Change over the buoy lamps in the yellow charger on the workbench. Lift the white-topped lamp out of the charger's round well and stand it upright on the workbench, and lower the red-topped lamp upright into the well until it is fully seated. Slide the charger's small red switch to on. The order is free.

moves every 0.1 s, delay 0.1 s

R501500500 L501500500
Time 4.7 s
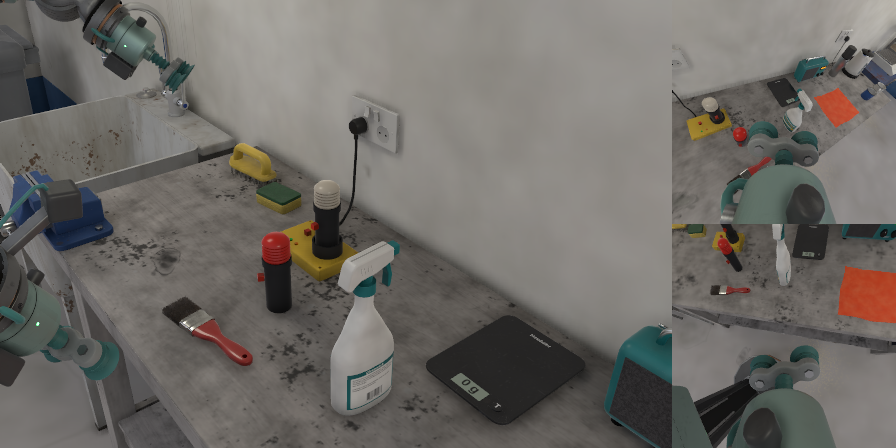C530 R449595355528585545588497452040e407532264 L448575471579560494495496400040e395509415

L505503504500500502500e500500504
R500500500 L509508511501500505500e501500511
L516514521502501509500e512503518
L524520529502501513500
L529525534502501516500
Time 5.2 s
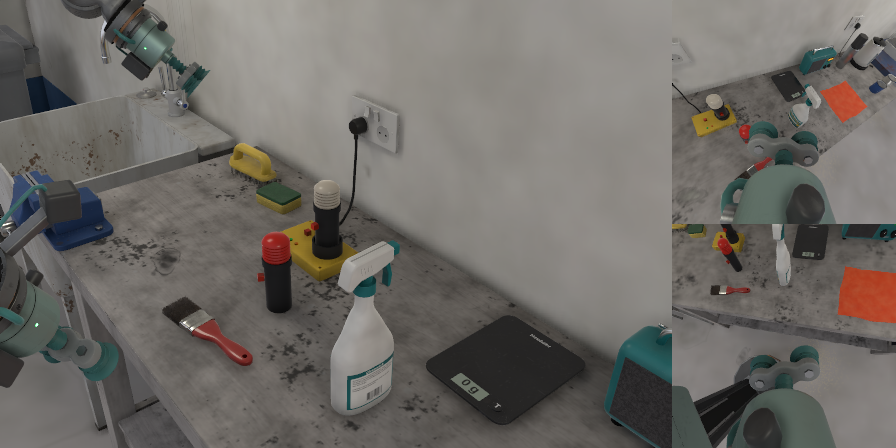C530 R449595355528584546588496452040e407532264 L454580478573568494495497400040e398510420

L531527535502501517500
L531526535503501517500
L528526534503501517500
L526527532503502518500e534528530
L525528531503502518500e527527532
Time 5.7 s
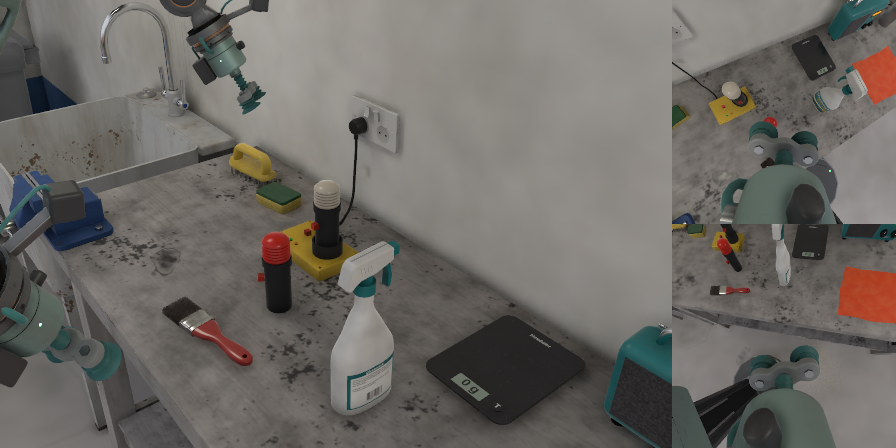C530 R449595355528585546588497452040e407532264 L470594497546588495493498400040e416520436

L524529530503501517500e515523536
L523529529503501515500e508522538
L523531528503501513500e508526539
L523534528502501510500e509532538
L523538527502500508500e511537536
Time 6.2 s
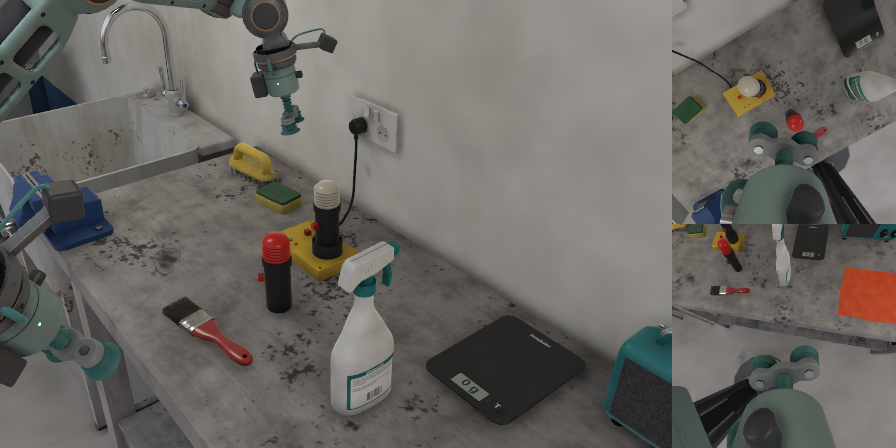C530 R449595355528585546588497452040e407531264 L483611513518598497490499401040e425534457

L523541526502500508500e513543532
L521539524502501508500e514546527
L517536520502501507500e514546521
L512528514501501505500e511538513
L507518508501500504500
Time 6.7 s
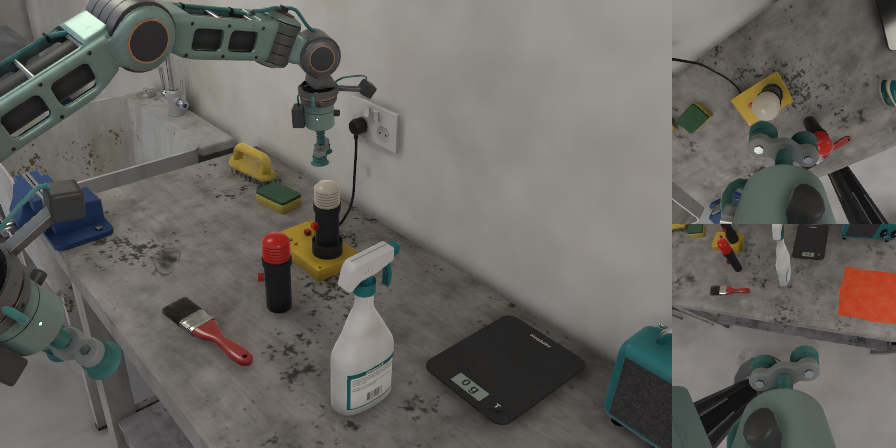C530 R449595355528585545588497452040e407531264 L493632526503600499489499401040e432558474

L503509504501500502500
L501504501
L500501500
hold
hold
L499510500
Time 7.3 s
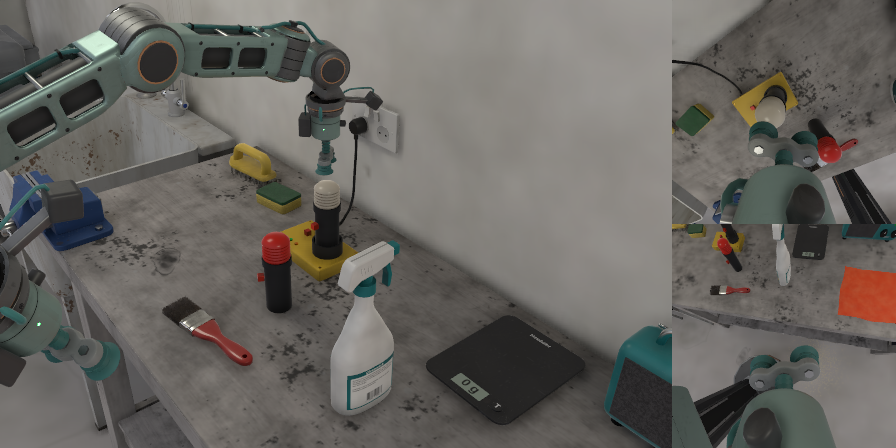C530 R449595355528585545588497452040e407532264 L495636528500600500488500401040e434566477

L497520499500500500460
L498524499
L500523500
L500519500
L500512500
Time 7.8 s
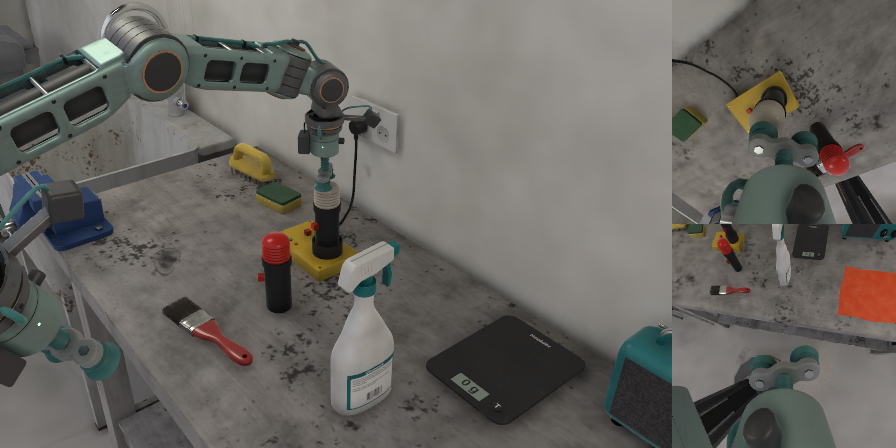C530 R449595355528585545588497452040e407532264 L494645528500600500488500401000e435570477

L499506500
L499502499
hold
hold
L500493501
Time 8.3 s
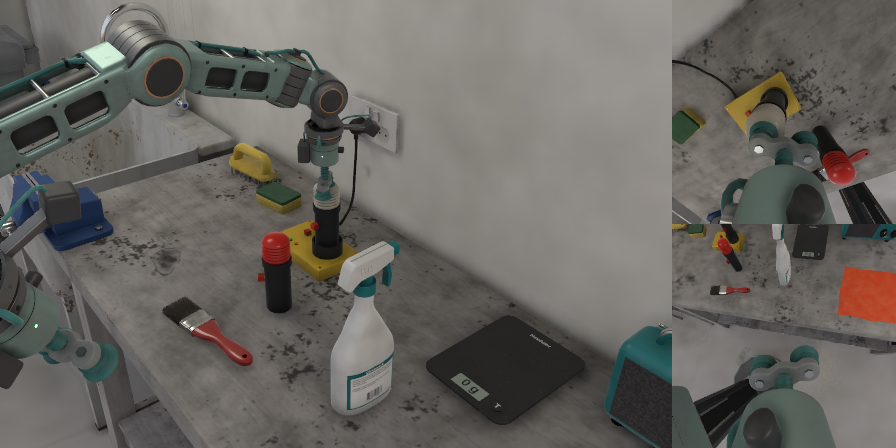C530 R449595354528584546588497452040e407532264 L494648528500600502488502401000e436571476

L498482501
L493470504
L485464509
L473475518
L464491526
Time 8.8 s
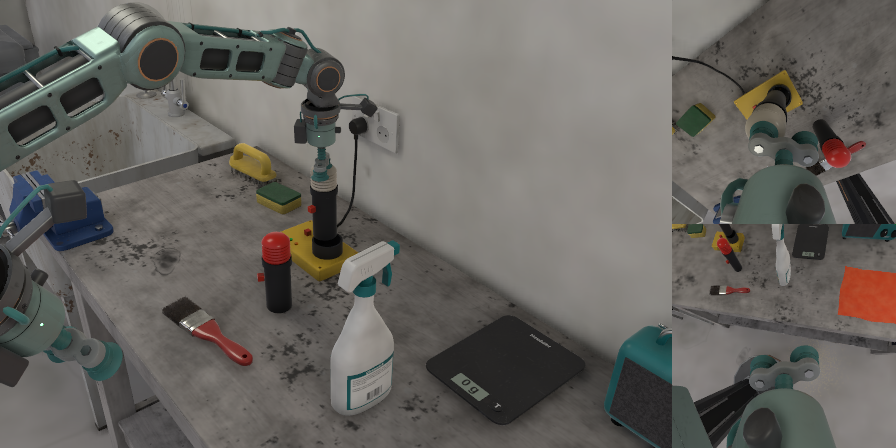C530 R449595355528585545588497452040e407532264 L491637530500600502488502401000e433564476

L460501531
L460503531
L460503530
L460503529
L461509527
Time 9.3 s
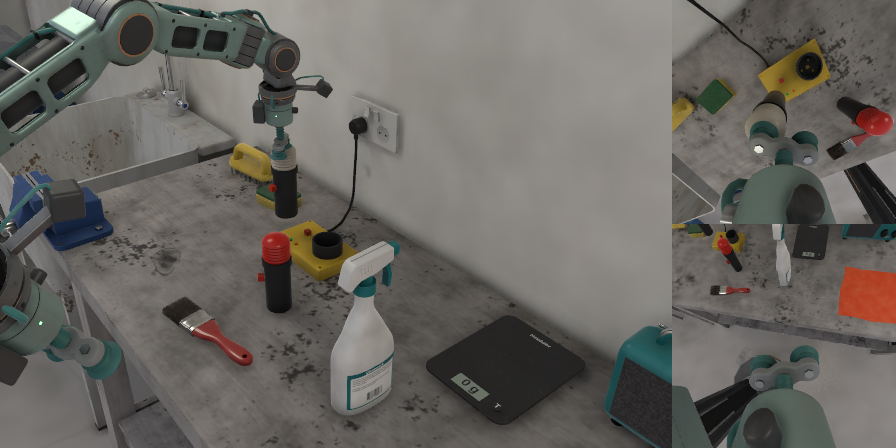C530 R449595355528585545588497452040e407532264 L470636546500600502488502401000e423559483

L465517525e486517519
L476527518
L488533510497500501500
L496530503
L499523499
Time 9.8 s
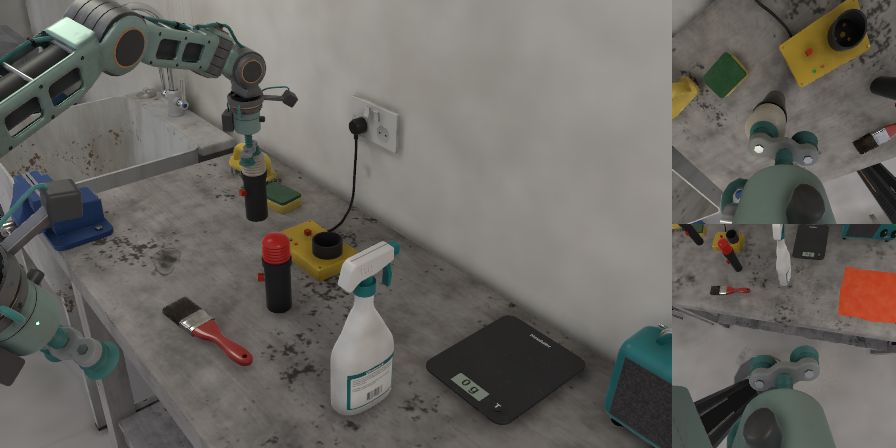C530 R449595355528585545588497452040e407532264 L455648558500600502488502401000e418566491

L499515497497500500500
L499509498
L499504499
hold
hold
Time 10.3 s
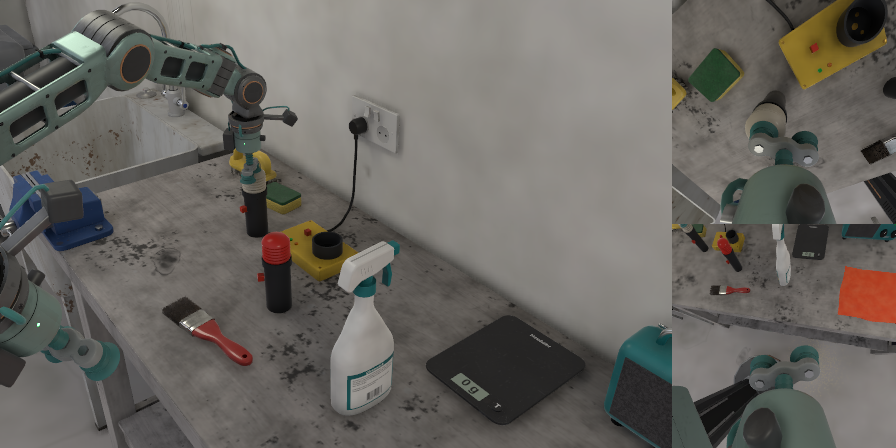C530 R449595355528585546588497452040e407532264 L455656558500600502488502401000e418571493

L500501499498500501530
hold
L499501499
L499501499497500500500
hold
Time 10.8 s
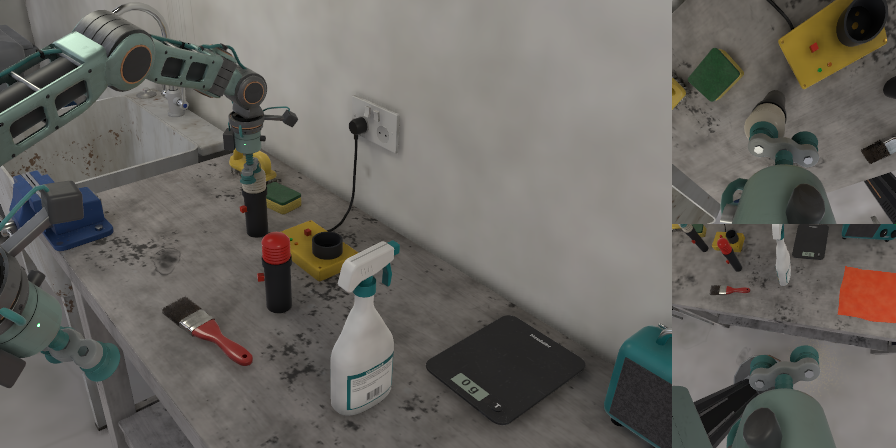C530 R449595355528585546588497452040e407532264 L455656557500600502488502401040e418572493

hold
hold
hold
hold
L501490500501500498500
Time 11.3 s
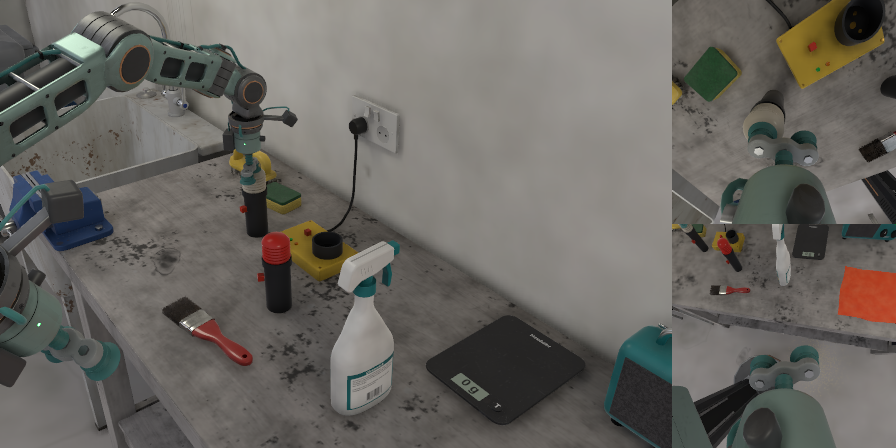C530 R449595355528585545588497452040e407532264 L455656557500600500488500401040e418572493

L503481499503500496500
L510479494506500492500
L518482490509500489500
L523490489510500487500
L524499489510500486500e513485481
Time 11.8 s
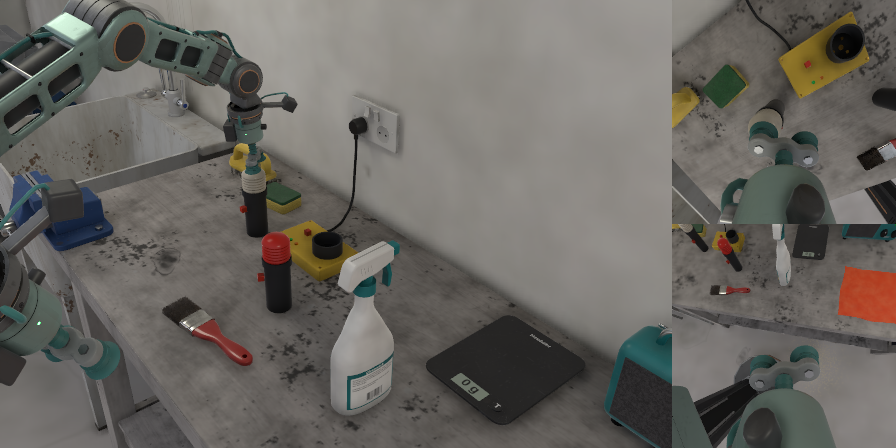C530 R449595355528585545588497452040e407532264 L458649556509599507489508401040e419561488

L524505490510500486500e514491482
L525509491511500486500
L524513491511500486500
L522518492511501486500
L522529494510501486500
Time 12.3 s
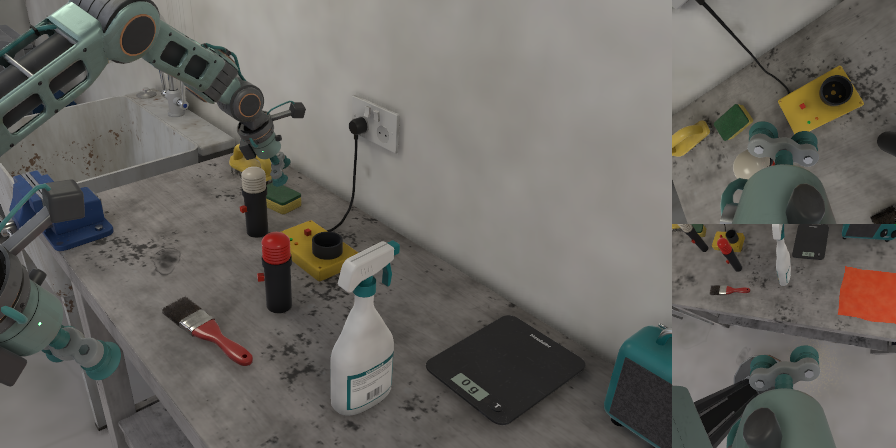C530 R449595355528585545588497452040e407532264 L471651551533590526494530405040e426557480

L523540496509500487500
L519543499507500489500
L513538501506500492500e509534505
L507526501505500494500e507526503
L504515500503500496500e503516502
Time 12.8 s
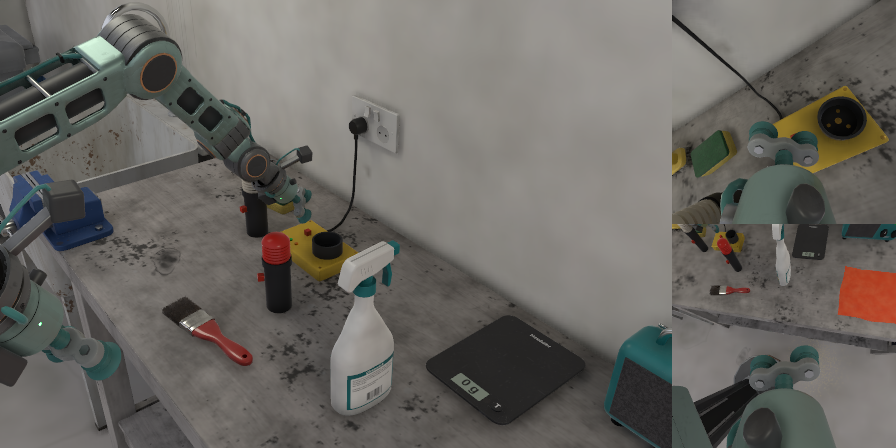C530 R449595355528585545588497452040e407532264 L483671549553574541502548412040e432572481

L501507499
L500503499500500499500
hold
hold
hold
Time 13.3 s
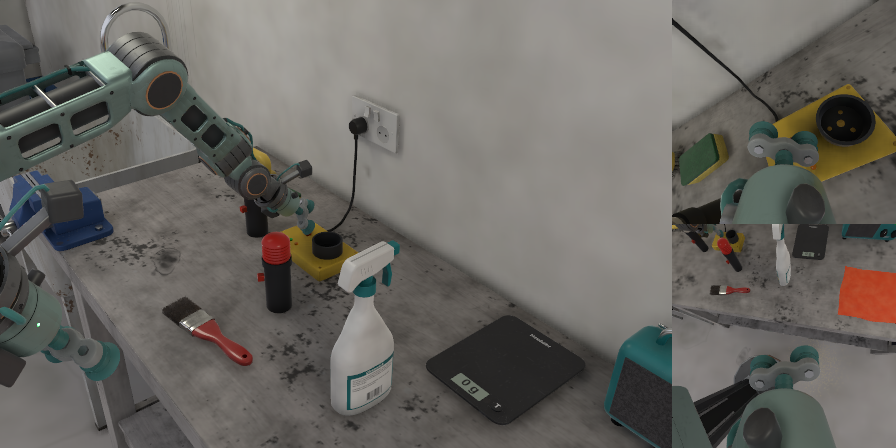C530 R449595355528585545588497452040e407532264 L484675549556571543504550413040e432577482

hold
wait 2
L505507504
L510513507
L510514507
L508510506
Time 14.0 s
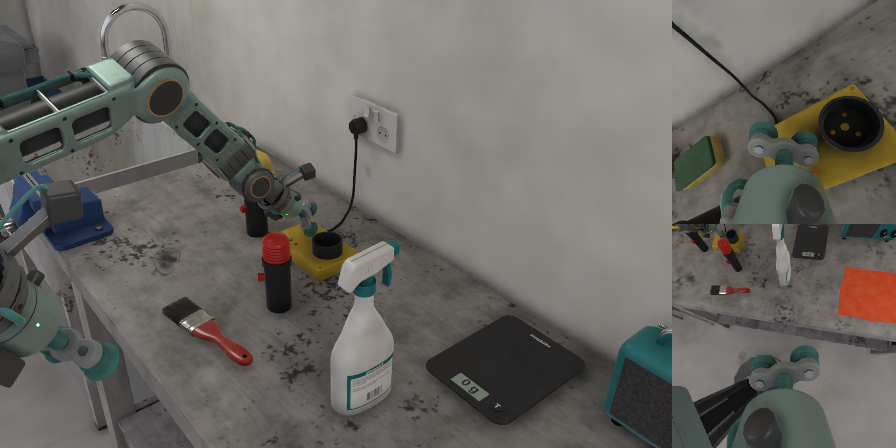C530 R449595355528585546588497452040e407532264 L486678550556571543504550413040e433581483

L502505506
L497501505
L494501506
L494501508
L494501508
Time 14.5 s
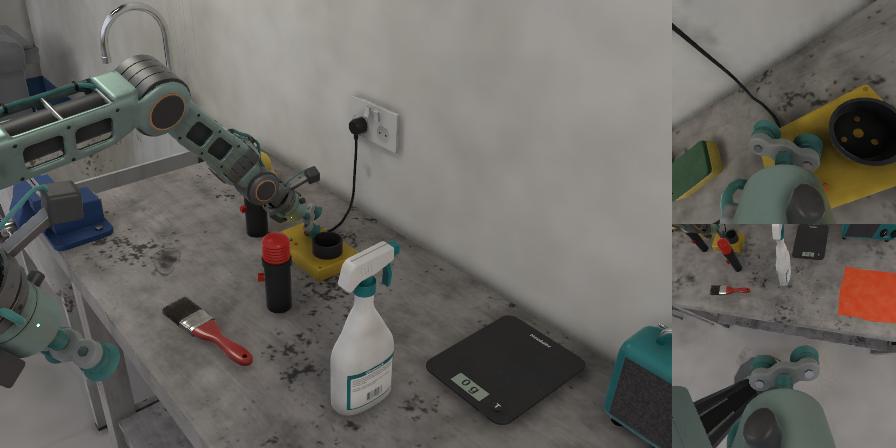C530 R449595354528585546588497452040e407532264 L487681553556571543504550413040e432586485

L494500509
L494500508
L494500507
hold
L496500506
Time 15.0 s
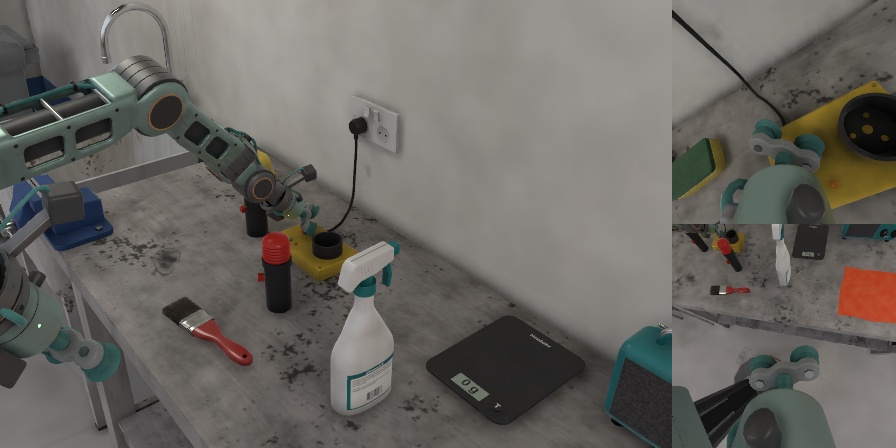C530 R449595354528585546588497452040e407531264 L486681555556571543504549413040e430586486

hold
hold
L500497499
L503492492500501502500
L499478486498503506500e506472488
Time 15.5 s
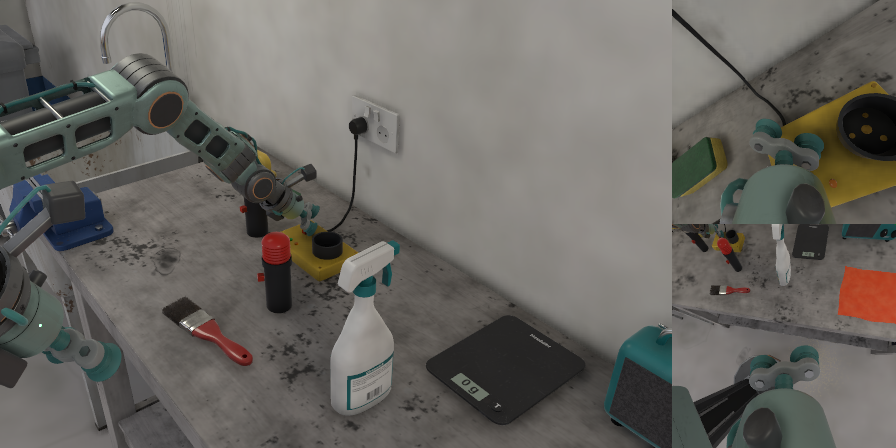C530 R449595355528585546588497453040e407531264 L486680555555571543505549413040e431586486

L491464482496504509500e503457485
L489458476494505511500e500453484
L490459471493505513500e500455480
L491462467492504514500e501458476
L491466464492504514500
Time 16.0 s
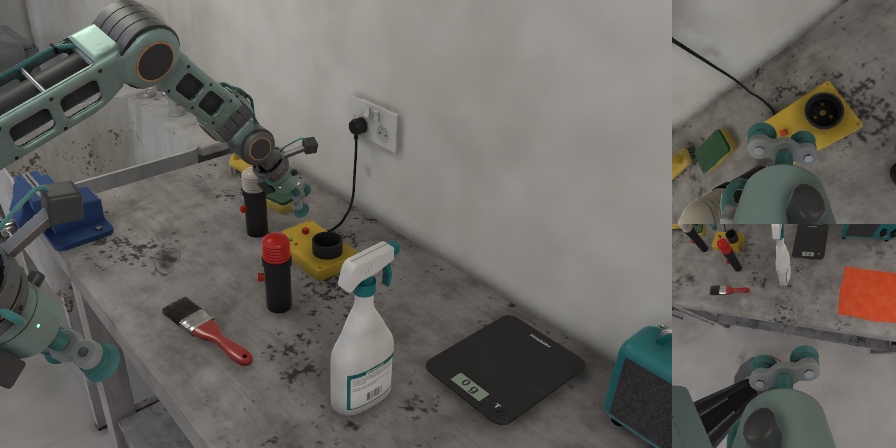C530 R449595354528585545588497452040e407532263 L482661542544584532489540409040e432565478

L490470461492505514500
L488474458492505515500
L487479455492505515500
L487484452492505514500e503479470
L488491450492505514500e505484470
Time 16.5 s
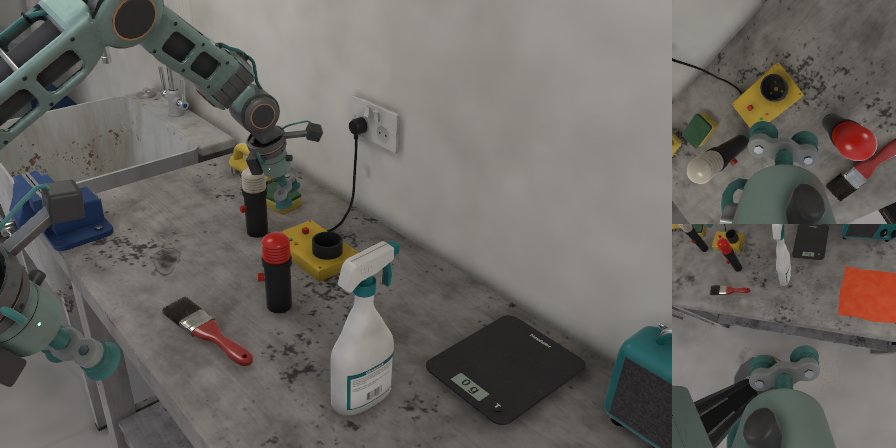C530 R449595355528585545588497452040e407532264 L476647520523596515473521406040e432546463

L488498450492504514500e505488473
L489503455493504512500e505493478
L491505462494503510500e505496482
L493504473496502507500e504499488
L496503484497502504500
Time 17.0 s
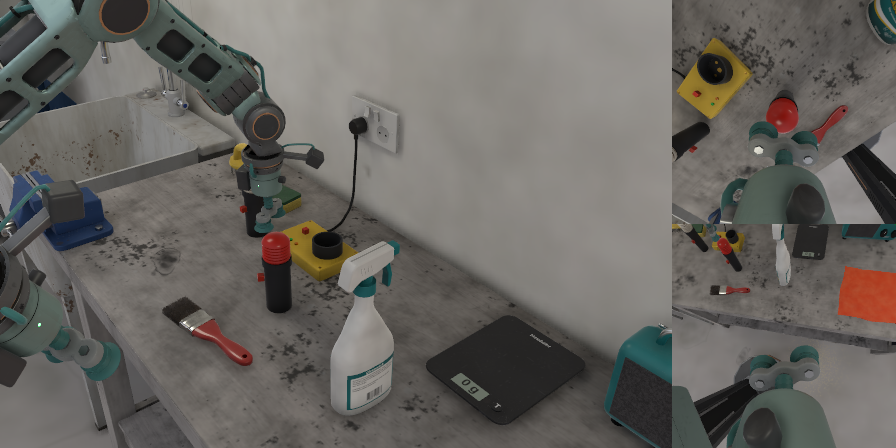C530 R449595355528585545588497452040e407531264 L471647496502600502464503407040e435541449

L498502492498501502500
L499501497
hold
hold
L500506499
L501513499500500500460
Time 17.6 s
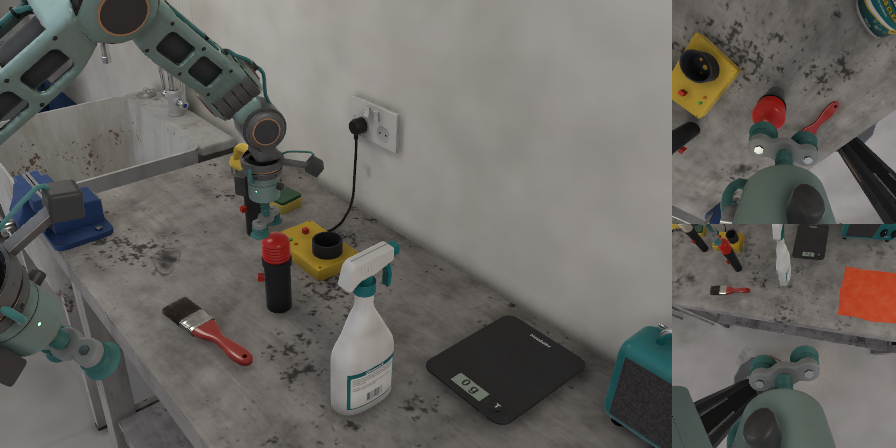C530 R449595355528585545588497452040e407532264 L470648493500600500463500407040e435541448

L501516499
L500515500
L500512500
L500508500
hold
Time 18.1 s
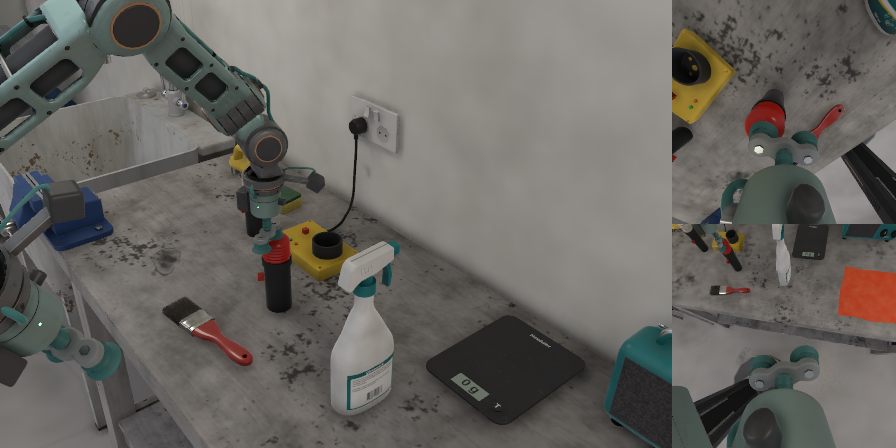C530 R449595355528585545588497452040e407532264 L470655493500600500463500407000e438545449

hold
hold
L500502501
L500501501
L499493500
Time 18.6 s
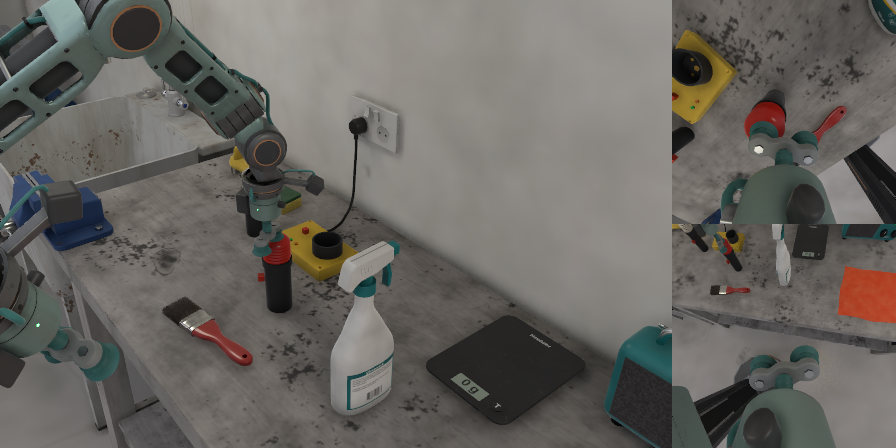C530 R449595355528585546588497452040e407532264 L470655493501600502463502407000e439545448

L500482501
L504467506
L508458512e487485505
L513462522
L520473532
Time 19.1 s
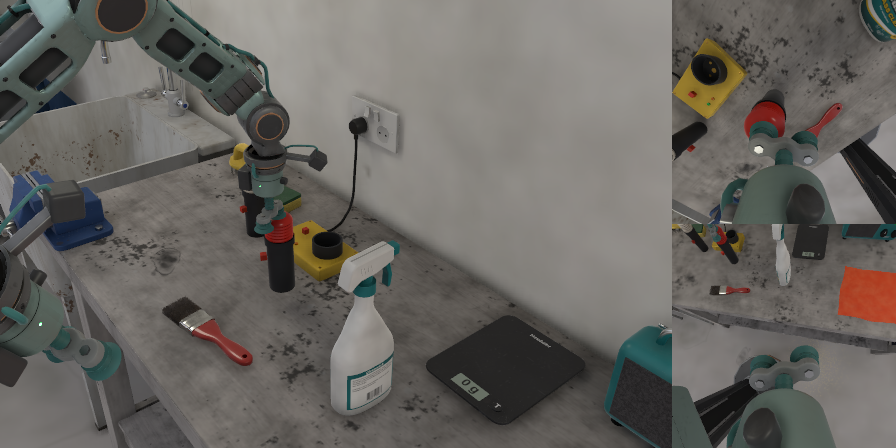C530 R449595355528585545588497452040e407531264 L471646495501600502463502407000e434539447

L525486540
L527495543
L526500541
L523501537
L519503530
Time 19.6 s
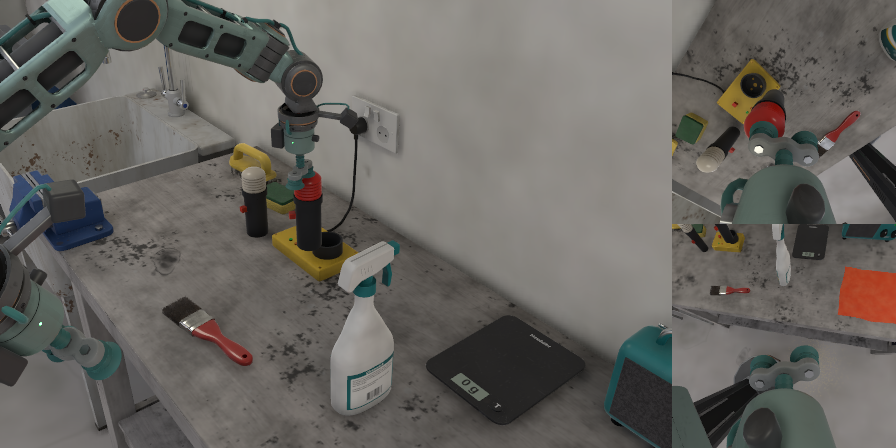C530 R449595355528585545588497452040e407531264 L485636516500600502463502407000e433549464

L514505522
L509505514
L504504508
L501503503
L500501500497500501500
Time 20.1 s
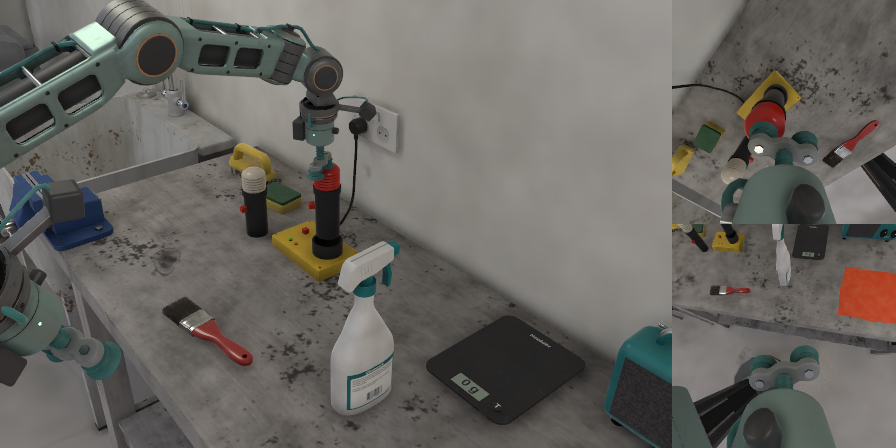C530 R449595355528585545588497452040e407531264 L492638528501600502463502407000e434563475

hold
L499499498496500502500
hold
L499500499
hold
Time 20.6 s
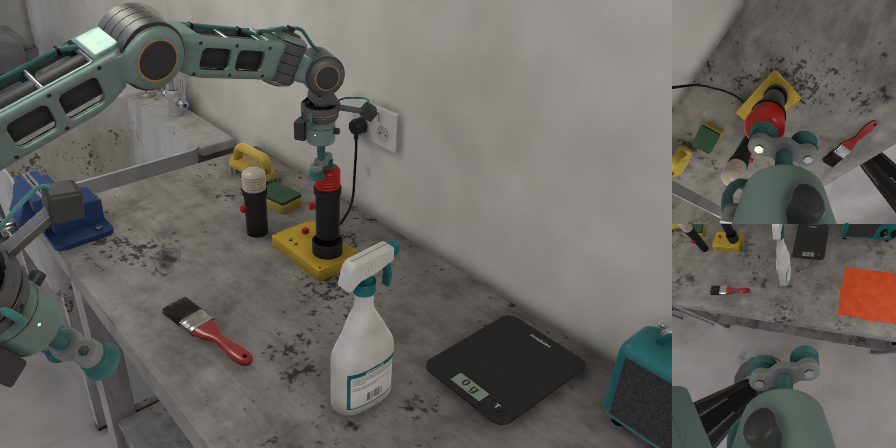C530 R449595355528585545588497452040e407531264 L492639528500600501463501407000e434565476

L498500498
L498500497497500501500
L498500497
L497501497
L498503498
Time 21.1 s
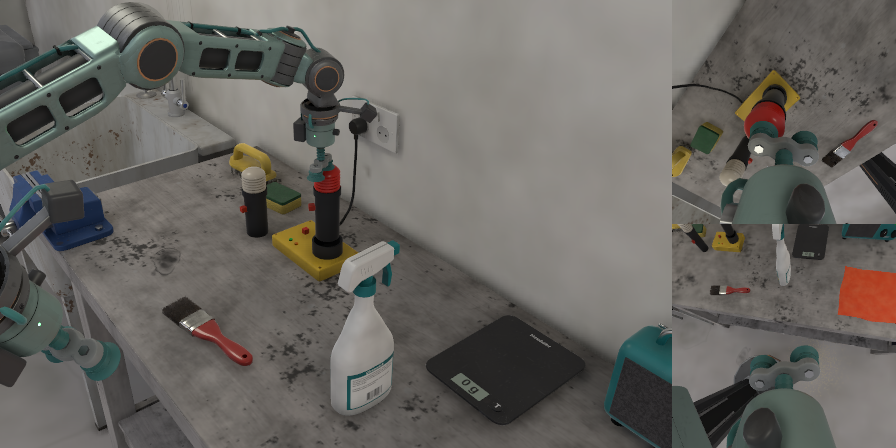C530 R449595355528585545588497452040e407531264 L492639528500600500463500407000e434565476

L499504498
L499504499
L499504499
L499504499
L499504499
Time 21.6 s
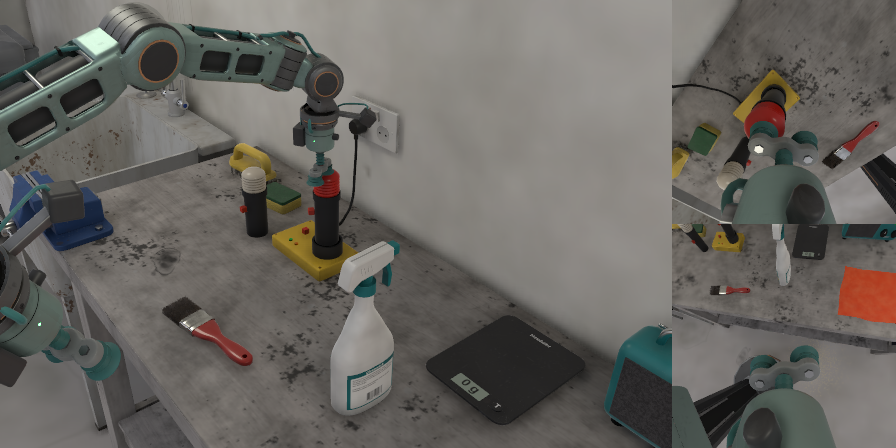C530 R449595355528585545588497452040e407531264 L492641528500600500463500407000e434565476

L499505499
L499505499
L498504499
L498504499
L499504499
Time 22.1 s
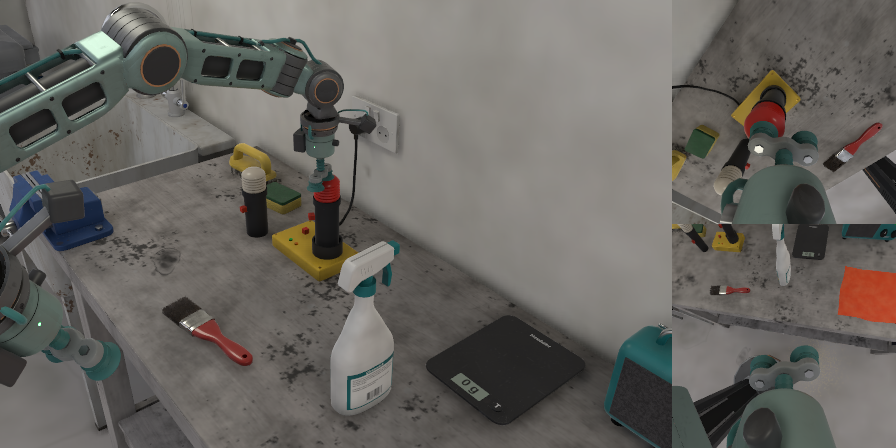C530 R449595355528585545588497452040e407531264 L492644528500600500463500407000e435567476

L499505499
L499505499
L499504499497500501500
L499504499
L499504499
